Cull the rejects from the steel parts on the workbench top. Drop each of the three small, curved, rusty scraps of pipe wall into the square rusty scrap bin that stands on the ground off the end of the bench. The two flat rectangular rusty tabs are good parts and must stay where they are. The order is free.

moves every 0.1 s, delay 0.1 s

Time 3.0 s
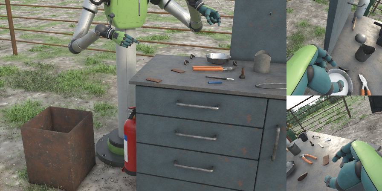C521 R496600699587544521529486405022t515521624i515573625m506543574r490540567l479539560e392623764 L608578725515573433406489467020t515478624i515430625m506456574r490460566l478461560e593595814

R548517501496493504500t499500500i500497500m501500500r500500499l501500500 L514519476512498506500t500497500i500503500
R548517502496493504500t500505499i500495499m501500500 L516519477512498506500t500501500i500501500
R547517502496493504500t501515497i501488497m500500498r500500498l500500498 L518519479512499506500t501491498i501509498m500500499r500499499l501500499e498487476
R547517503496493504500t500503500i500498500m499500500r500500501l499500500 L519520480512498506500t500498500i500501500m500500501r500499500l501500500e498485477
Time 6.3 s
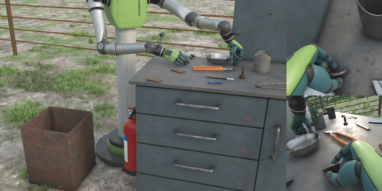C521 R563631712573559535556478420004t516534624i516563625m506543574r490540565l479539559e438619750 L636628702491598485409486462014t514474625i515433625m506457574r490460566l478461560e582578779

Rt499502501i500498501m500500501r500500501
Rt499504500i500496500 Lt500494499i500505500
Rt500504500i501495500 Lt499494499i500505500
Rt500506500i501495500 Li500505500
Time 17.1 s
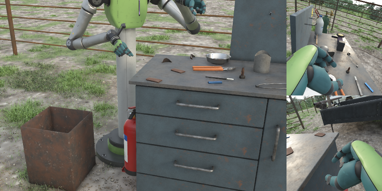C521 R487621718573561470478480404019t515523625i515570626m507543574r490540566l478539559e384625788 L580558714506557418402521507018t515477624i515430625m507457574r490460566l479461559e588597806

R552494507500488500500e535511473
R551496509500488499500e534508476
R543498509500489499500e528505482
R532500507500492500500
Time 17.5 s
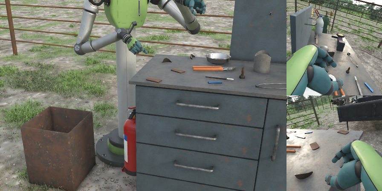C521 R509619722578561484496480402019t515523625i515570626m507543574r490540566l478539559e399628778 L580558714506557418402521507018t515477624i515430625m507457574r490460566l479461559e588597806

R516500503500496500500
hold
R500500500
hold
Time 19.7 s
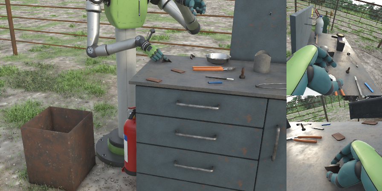C521 R536631722578561488501480402006t515531624i515563626m506543574r490540566l479539559e417629769 L580558714506557418402521507018t515477624i515430625m507457574r490460566l479461559e588597806

Rt500506500i501494500
Rt500505500i501494500
Rt500505500i501494500
Rt500505500i501494500
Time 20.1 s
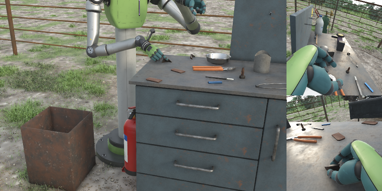C521 R536631722578561488501480402000t515537625i516556626m506543574r490540566l479539559e417629769 L580558714506557418402521507018t515477624i515430625m507457574r490460566l479461559e588597806

Rt500504498i500495498
Rt500508497i501491496m500500498r500500498l500500499
Rt501513495i502489495m500500497r500500497l501500497
R500500500t501512496i501495498m500500497
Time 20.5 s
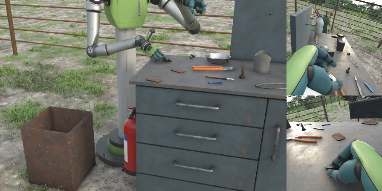C521 R536631722578561488501480402000t515536625i517552626m506543573r490540565l478539559e417629769 L580558714506557418402521507018t515477624i515430625m507457574r490460566l479461559e588597806

R500494500t501511497i501497498m500500497r500500497
R500486500i500497498m500500497r500500497l501500498
R498476500i500497498m500500497l501500498
R496470501t502513496i500497498m500500497r500500497l500500498
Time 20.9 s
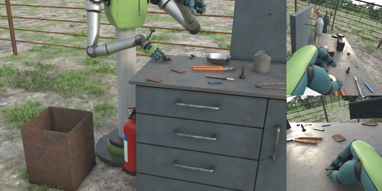C521 R535627722578561488501480402000t515535625i517551625m506543569r490540562l479539556e417628767 L580558714506557418402521507018t515477624i515430625m507457574r490460566l479461559e588597806

R491469501i501496498m500500497l500500498
R487472502i501496498m500500497r500501497l500500498
R491483501i501496498m500500497l500501498
Ri500496498m500500497r500501498
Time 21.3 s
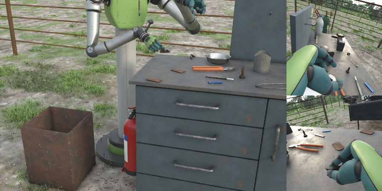C521 R531614723578561488501480402000t515536625i517551625m506544566r490540559l479539553e416627763 L580558714506557418402521507018t515477624i515430625m507457574r490460566l479461559e588597806

Ri500496498m500501498l500501499
R500500500t502513496i500496498r499501499l500501499
R498500500i501496497m500501499
R488500497500503500500t503514495i501495497l500501499
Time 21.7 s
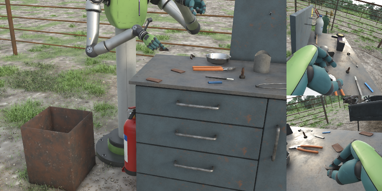C521 R531614723578561488501480402000t515536625i517551625m506544563r490541557l478541552e416627763 L580558714506557418402521507018t515477624i515430625m507457574r490460566l479461559e588597806

R475500494500506500500t502515495r500501499
R462500492500509500500t502512496i502490496e475502515
R452503491500512500500i502488496r500502499
R449505491500513500500
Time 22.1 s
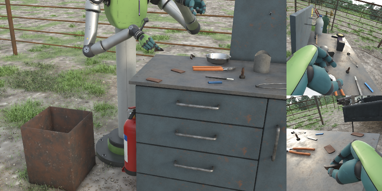C521 R518614719577561480490480403000t515540624i516555626m506545563r490542556l478542551e406628769 L580558714506557418402521507018t515477624i515430625m507457574r490460566l479461559e588597806

R448506492500513500500
R449508494500513500500
R448510495500513501500
R448512496500513501500
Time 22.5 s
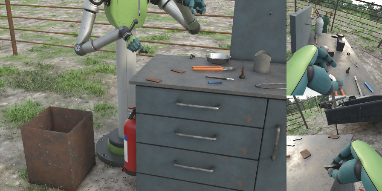C521 R495617716571561466472480406000t515539624i516555626m506545563r490543556l478542551e390625777 L580558714506557418402521507018t515477624i515430625m507457574r490460566l479461559e588597806

R449514497500513500500
R450515498500512500500
R451516499500512501500
R450518501500513501500e471484529
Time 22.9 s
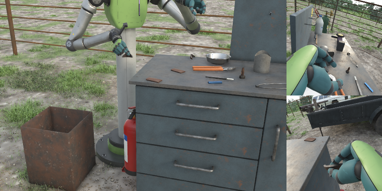C521 R473623714564561453455480413000t515539624i516555626m506545563r490543556l478542551e374619788 L580558714506557418402521507018t515477624i515430625m507457574r490460566l479461559e588597806

R451519502500513500500e474483530
R452521503500512500500
R452523504500512501500
R454524505500513501500
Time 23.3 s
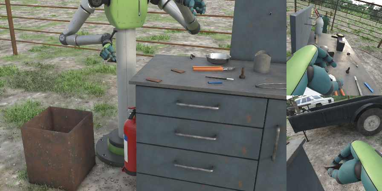C521 R451632714554562443440480422000t515539624i516555626m506545563r490543556l478542551e362610800 L580558714506557418402521507018t515477624i515430625m507457574r490460566l479461559e588597806

R455525505501513501500
R455526506501512501500
R454527508500512500500
R457528509500513500500
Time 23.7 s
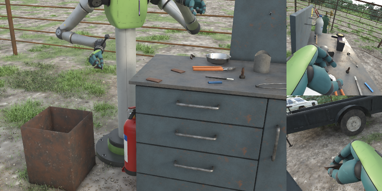C521 R430643716542563434427480434000t515539624i516555626m506545563r490543556l478542551e357603809 L580558714506557418402521507018t515477624i515430625m507457574r490460566l479461559e588597806

R458530509500513501500
R459531510500512501500
R460532511501512500500
R461533512501513500500
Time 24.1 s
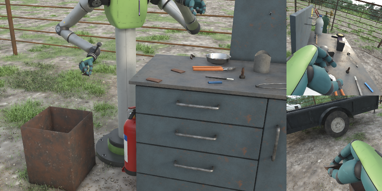C521 R411656720529562427417479449000t515539624i516555626m506545563r490543556l478542551e357601816 L580558714506557418402521507018t515477624i515430625m507457574r490460566l479461559e588597806

R462534512500513501500
R464535513500512501500
R465535513501512500500e510507506
R466537514501513500500e511510504
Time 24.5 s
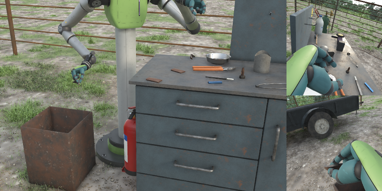C521 R394671725515563423409479465000t515539624i516555626m506545563r490543556l478542551e361603821 L580558714506557418402521507018t515477624i515430625m507457574r490460566l479461559e588597806

R467539514501513500500
R470540515501513500500
R472540515501512500500
R473542516501512500500
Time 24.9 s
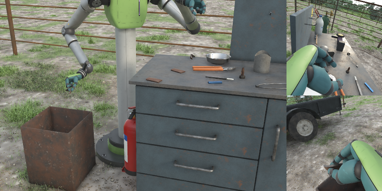C521 R380688731500563422404479483000t515539624i516555626m506545563r490543556l478542551e368609822 L580558714506557418402521507018t515477624i515430625m507457574r490460566l479461559e588597806

R474542515501513500500
R475544516501513501500e523521488
R478544516501512501500e524521483
R479545515501513500500
